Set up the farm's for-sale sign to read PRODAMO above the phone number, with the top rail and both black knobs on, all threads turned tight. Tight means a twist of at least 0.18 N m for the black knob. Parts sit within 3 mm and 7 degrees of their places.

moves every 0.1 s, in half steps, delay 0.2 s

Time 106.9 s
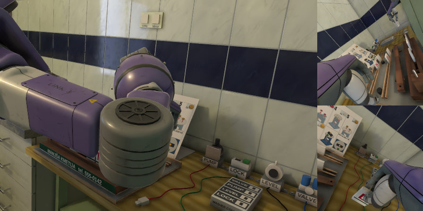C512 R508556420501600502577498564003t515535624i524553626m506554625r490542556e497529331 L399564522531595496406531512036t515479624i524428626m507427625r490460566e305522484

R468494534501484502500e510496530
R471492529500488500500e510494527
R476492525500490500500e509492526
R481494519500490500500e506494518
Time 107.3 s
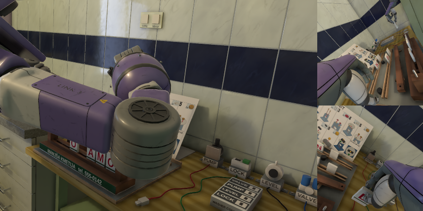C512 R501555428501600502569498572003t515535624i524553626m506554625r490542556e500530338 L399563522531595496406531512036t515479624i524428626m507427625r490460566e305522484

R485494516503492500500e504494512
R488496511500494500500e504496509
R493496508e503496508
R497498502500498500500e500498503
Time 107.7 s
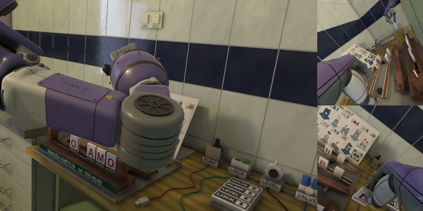C512 R497554432501600503564497577003t515535624i524553626m506554625r490542556e501529342 L399564522531595496406531512036t515479624i524428626m507427625r490460566e305522484

hold
hold
hold
R479500513
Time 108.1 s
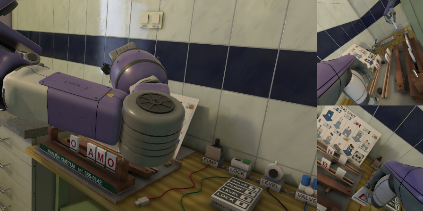C512 R496554433501600503563497578003t515535624i524553626m506554625r490542556e502528343 L399564522531595496406531512036t515479624i524428626m507427625r490460566e305522484

R455500526
R426502542
R411502548
R402502552
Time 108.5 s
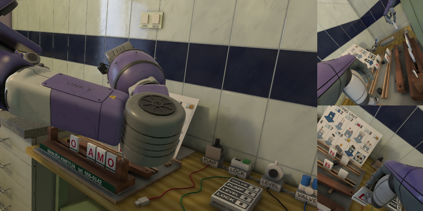C512 R492554435501600503563497578003t515535624i524553626m506554625r490542556e502530348 L399563522531595496406531512036t515479624i524428626m507427625r490460566e305522484

R405500553e493502619
R405502553i497490496m500494497r500501499e490472614
R402502552e483450615
R404502551500502500500e477442607
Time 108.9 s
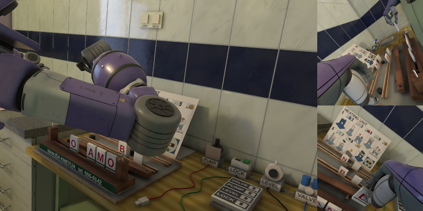C512 R473554445501600503563497578003t515535624i524553626m506554625r490542556e502534370 L399564522530595496406531512036t515479624i524428626m507427625r490460566e305522484

R406506552e467438604
R414528548e463444592
R427554539e462458573
R453578524e473486545
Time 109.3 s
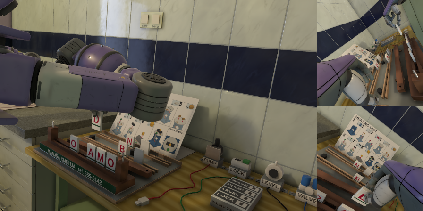C512 R453555456502600503564497577003t515535624i524552626m506554625r490543555e497523393 L399563522531595496406531512036t515479624i524428626m507427625r490460566e305522484

R478590511e487520519
R494586502
R500562500
R502532499
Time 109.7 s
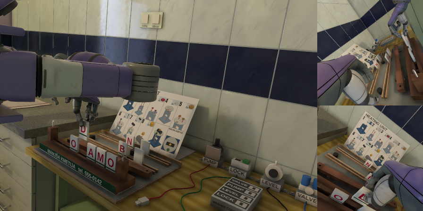C512 R442572462502600502564497577003t515535624i524552626m506554625r490543555e492522404 L399564522530595496406531512036t515479624i524428626m507427625r490460566e305522484

R502512499
hold
R500500500
R500502500
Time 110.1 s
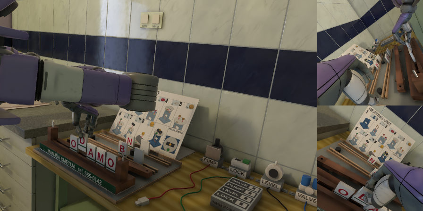C512 R443578462501600503564497577003t515535624i524552626m506554625r490543555e492525403 L399563522531595496406531512036t515479624i524428626m507427625r490460566e305522484

R498510501
R498518501499498498500
R500520500
R500518500
R500522500
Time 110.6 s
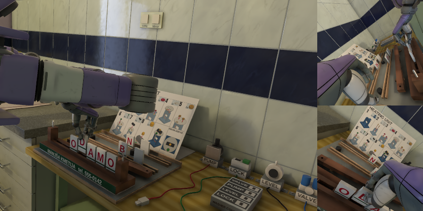C512 R442580462502600502563497577003t515535624i524552626m506554625r490543555e491526404 L399564522531595496406531512036t515479624i524428626m507427625r490460566e305522484

R500526500
R500518500
hold
hold
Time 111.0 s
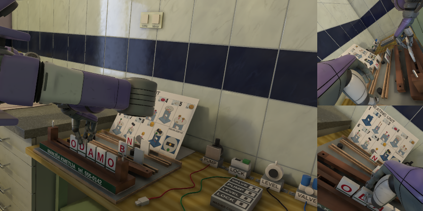C512 R442584462502600502563497578003t515535624i524552626m506554625r490543555e491529404 L399564522531595496406531512036t515479624i524428626m507427625r490460566e305522484

R500502500t502511496i498493497m500495498
Rt501504499i499498499m500498499
Rt500499500i500501500m500501500
Rt500499500i500501500m500502500
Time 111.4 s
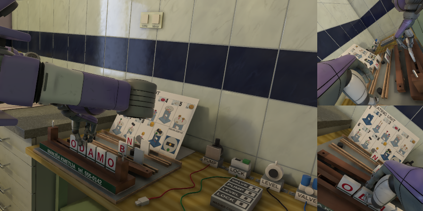C512 R442585462502600502563497578003t515535624i524553626m506554625r490543555e491530403 L399564522531595496406531512036t515479624i524428626m507427625r490460566e305522484

Rt500498500i500502500m500502500
Rt500498500i500502500m500503500
Rt500494500i500507500m500507500r500499502
R501496502t500489500i500514500m500513500r500499505
R500474500t500488500i500516500m500514500r500498508e503480500
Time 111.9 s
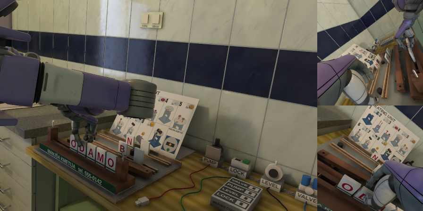C512 R442586462502600502563497578009t515532624i524555626m506557625r490543555e491530403 L399564522531595496406531512036t515479624i524428626m507427625r490460566e305522484

R503448500t500493500r500498507e504466499
R513436508t500498500m500505500r500499505e508460494
R529444519r500500503e513464488
R549468533e516474481
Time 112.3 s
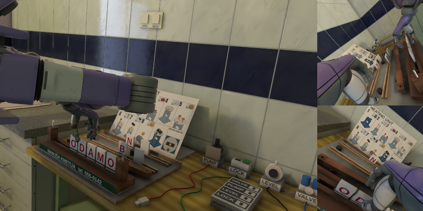C512 R443579462502600502563497578036t515520624i524571626m506571625r490540563e491526403 L399563522531595496406531512036t515479624i524428626m507427625r490460566e305522484

R568490545498498501500e517488473
R582506554e516498471
R592512561e512502476
R596516563e506506488
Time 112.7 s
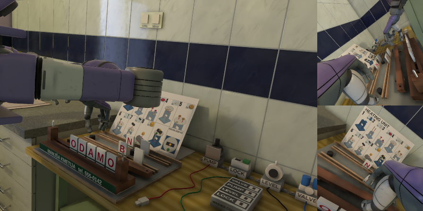C512 R454573470501600501562498578036t515521624i524572626m506572625r490541565e494521400 L399563522531595496406531512036t515479624i524428626m507427625r490460566e305522484

R598516562500498500500e502506496
R599516564e498506504
R596516563e494506512
R587514558500498500500e490506517
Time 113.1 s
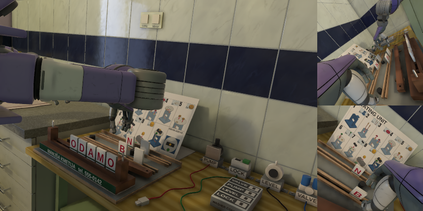C512 R474576482501600501562499579036t515521624i524572626m506572625r490541565e496521397 L399564522531595496406531512036t515479624i524428626m507427625r490460566e305522484

R572514547e488508521
R560514541e487508522
R547520533
R535528524500500500500
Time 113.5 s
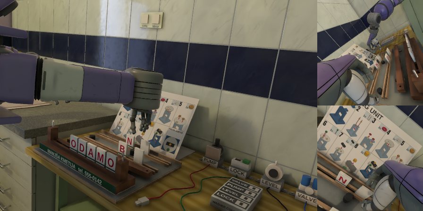C512 R490579493500600500561500579036t515521624i524572626m506572625r490541565e494522400 L399563522531595496406531512036t515479624i524428626m507427625r490460566e305522484

R525534517
R513526511
hold
R500500500
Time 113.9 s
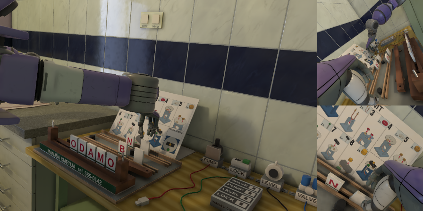C512 R497584498500600499561500580036t515521624i524572626m506572625r490541565e491525404 L399564522531595496406531512036t515479624i524428626m507427625r490460566e305522484

hold
Rt500502500i500496500m500497500
R499510498500498500500t500505500i500494500m500495500
R499520496i500494500m500495500
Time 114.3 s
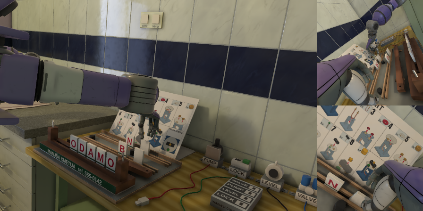C512 R497585498500600500561500579036t515521624i524572626m506572625r490541565e491526404 L399564522531595496406531512036t515479624i524428626m507427625r490460566e305522484

R499530496t500504500i500494500m500495500
R500532497t500503500i500494500m500495500
R500530500t500503500i500494500m500495500
R500522500t500504500i500494500m500495500
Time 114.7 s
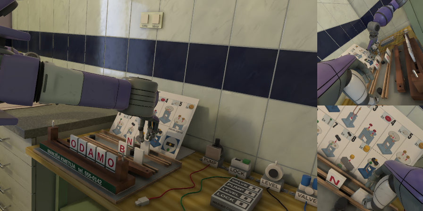C512 R497589498500600500560500580024t515526624i524565626m506566625r490541565e491528403 L399564522531595496406531512036t515479624i524428626m507427625r490460566e305522484

R500512500t500504500i500494500m500495500
Rt500504500i500494499m500495500
Rt500504500i500493499m500495500
Rt500504500i500494500m500495500
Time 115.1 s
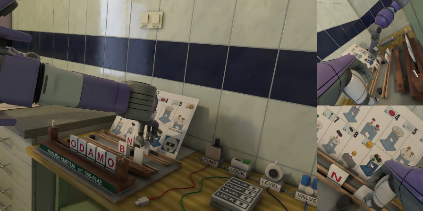C512 R497593498500600500560500580014t515530624i524558626m506560625r490541565e490531404 L399564522531595496406531512036t515479624i524428626m507427625r490460566e305522484

Rt500504500m500495500
Rt500499500i500501500m500495500
R500500500t500504499i499497498m500499499
R500490500t501511496i498494497m500497497r500500498
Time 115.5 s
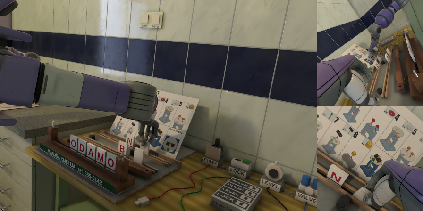C512 R497593498500600500560500580006t515532625i524553626m506554626r490541565e490531404 L399564522531595496406531512036t515479624i524428626m507427625r490460566e305522484

R500474500t502518495i498491497m499496497r500500497
R497456500m499494497e506472498
R492448496500498500500r500500497
R483444490500484500500t501514495i497491496r500500497
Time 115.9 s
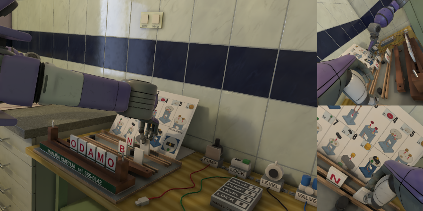C512 R497589498501600500560500580004t515534624i524552626m506554625r490541563e491530404 L399564522531595496406531512036t515479624i524428626m507427625r490460566e305522484

R472448486498468501500
R460454480500446500500t502514495r500501497
R451464474501428502500
R446470470500418503500e520488460
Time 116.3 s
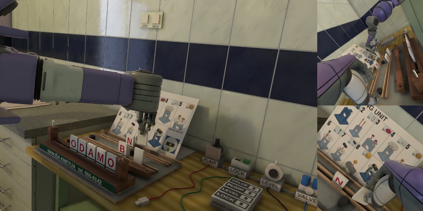C512 R493578495501600500547500588003t514535624i523552626m506554625r490541560e494524400 L399564522531595496406531512036t515479624i524428626m507427625r490460566e305522484

R444474472498416501500r500501497e514490472
R443476473500416500500e509498481
R443478470500414500500e504506492
R443474470500414503500
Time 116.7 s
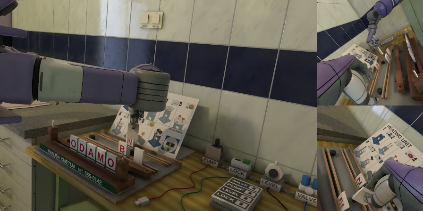C512 R482573490501600500493500600003t515535624i523552625m506554625r490542557e498521393 L399564522531595496406531512036t515479624i524428626m507427625r490460566e305522484

R443480470500416503500
R447480475498416501500
R452482478498418501500
R464486482498436501500
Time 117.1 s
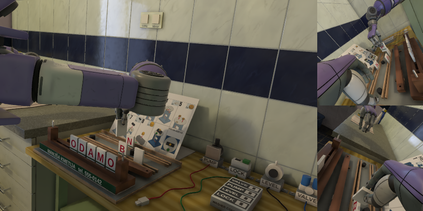C512 R471568483501600501438500578003t515535624i523552625m506554625r490543556e498523393 L399564522531595496406531512036t515479624i524428626m507427625r490460566e305522484

R473490487498454501500
R487494492498476501500
Re496494505
hold
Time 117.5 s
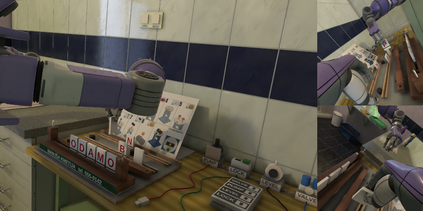C512 R464565480500600500412500547003t515535624i523552625m506554625r490543556e494524399 L399564522531595496406531512036t515479624i524428626m507427625r490460566e305522484

hold
R472504503500488500500
R442506505500470500500
R409510508500448500500
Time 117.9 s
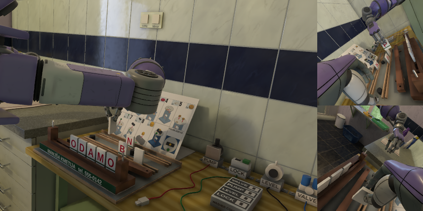C512 R463565480500600500411500545003t515535624i523552625m506554625r490543556e494524400 L399564522531595496406531512036t515479624i524428626m507427625r490460566e305522484

R394512508500434500500
R383514509498424501500e425502587
R383514509497424500500e410496591
R386512510499424498500e398496585
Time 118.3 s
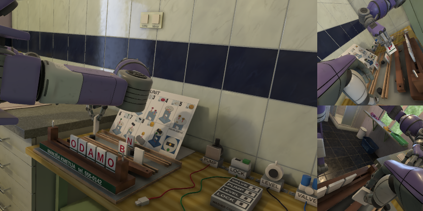C512 R445567481500600500400500508003t515535624i523552625m506554625r490543556e486526410 L399564522530595496406531512036t515479624i524428626m507427625r490460566e305522484

R390514509500424500500e390488576
R403520507500424500500e382484569
R419526505499428498500e379490555
R444538504499442498500
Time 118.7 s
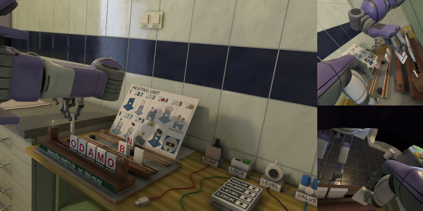C512 R421570483500600499411500454003t515535624i523552625m506554625r490543556e466524428 L399564522530595496406531512036t515479624i524428626m507427625r490460566e305522484

R468544504500460500500
R487534502500478500500
R496514501
R500500500502500499500
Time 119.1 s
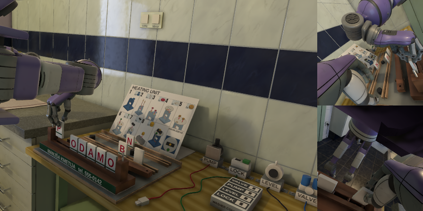C512 R411578484501600498434499425003t515535624i523552625m506554625r490543556e444525437 L399564522531595496406531512036t515479624i524428626m507427625r490460566e305522484

hold
hold
R501508502
R501518502
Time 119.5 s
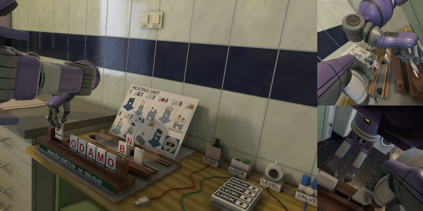C512 R411578484501600499435500424003t515535624i523552625m506554625r490543556e443525437 L399564522531595496406531512036t515479624i524428626m507427625r490460566e305522484

R500522500
R500520500
R501520502
R500524500
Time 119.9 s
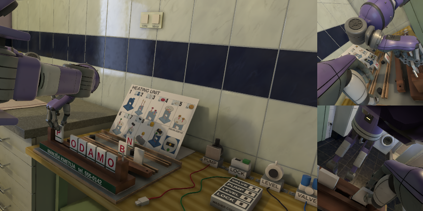C512 R411582484501600499435500424003t515535624i523552625m506554625r490543556e442527437 L399564522531595496406531512036t515479624i524428626m507427625r490460566e305522484

R500516500
R502506499
hold
R500500500
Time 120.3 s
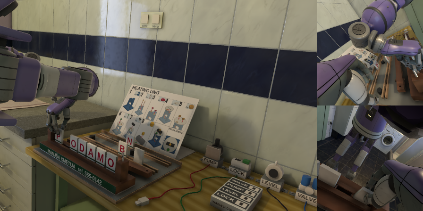C512 R411585484501600499435500424003t515535624i523552625m506554625r490543556e441529437 L399564522531595496406531512036t515479624i524428626m507427625r490460566e305522484

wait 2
R500502500t501511497i499493498m500495498
Rt500504499i500498499m500498499
Rt500499500i500501500m500501500
Rt500499500
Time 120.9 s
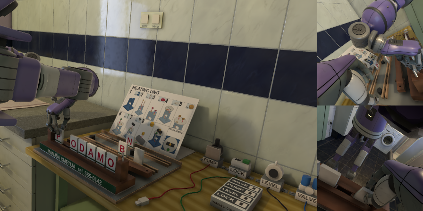C512 R411585484501600499435500424004t515535624i524552626m506554625r490543556e441529437 L399564522531595496406531512036t515479624i524428626m507427625r490460566e305522484

Rt500498500i499502500m500502500
R500502500t500498500i500503500m500503500
Rt500495500i500508500m500508500r500499502
R500498500t501490500i500514500m500513500r500499505
R500478500t501488500i500516500m500514500r500498506
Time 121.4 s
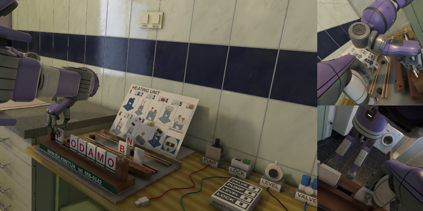C512 R411586484501600499435500424010t514532624i523555626m506557625r490543556e441529437 L399564522531595496406531512036t515479624i524428626m507427625r490460566e305522484

R503456500t501492500r500498506
R509442498t500497500r500499505
R518442497500504500500r500500504e530468497
R538460494498518501500t500501500e557478486
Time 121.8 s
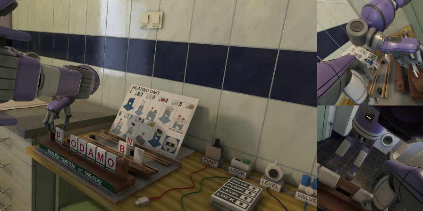C512 R411581484501600499435500424035t515521624i523571626m506571625r490540562e442527437 L399564522531595496406531512036t515479624i524428626m507427625r490460566e305522484

R560480493498538501500e586492472
R580498491501564502500e620510451
R592506490501584502500e637514426
R599510486500596500500
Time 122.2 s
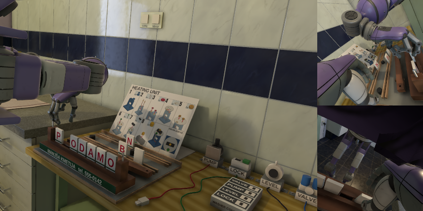C512 R418573483501600499425500433036t515521624i523573626m506572625r490540566e453523434 L399564522531595496406531512036t515479624i524428626m507427625r490460566e305522484

R598510488500598500500
R601510488501600502500e608506393
R602510487501598502500
R602510487500596500500
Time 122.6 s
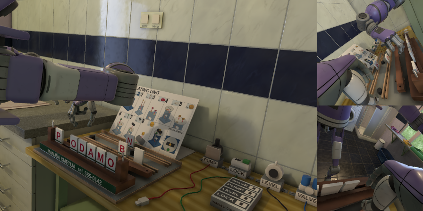C512 R440575481501600499400501500036t515521624i523573626m506572625r490540566e485526412 L399564522531595496406531512036t515479624i524428626m507427625r490460566e305522484

R601510488500598500500
R602512487500600500500e549482404
R598510488500596500500e537474418
R598508488500598500500e528472430
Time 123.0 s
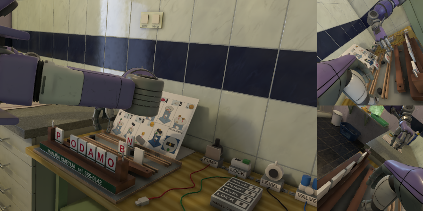C512 R459576479500600499418500557036t515521624i523573626m506572625r490540566e496525396 L399564522531595496406531512036t515479624i524428626m507427625r490460566e305522484

R591510488500598500500e518476444
R576506491502598499500
R562508494502598499500
R551512495500598500500
